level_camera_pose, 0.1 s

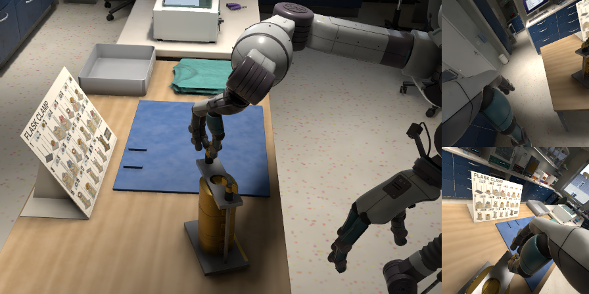R -3 750 1162, -2 100 -3, -57 2 82, 26, tips 21 34 154, 33 80 155, 9 82 155. L 301 697 757, -1 100 0, 91 1 41, 119, tips 22 14 152, 30 -130 154, 6 -130 154. Base. Camera 1019, 2 54 84, 100 -4 0
R499688540498600497443502582026t500500500i500500500m500500500 L575674439499600500591501541119t500500500i500500500m500500500 B500500500

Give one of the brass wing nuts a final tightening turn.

R500688540499600496447502585011t505508498m498491497
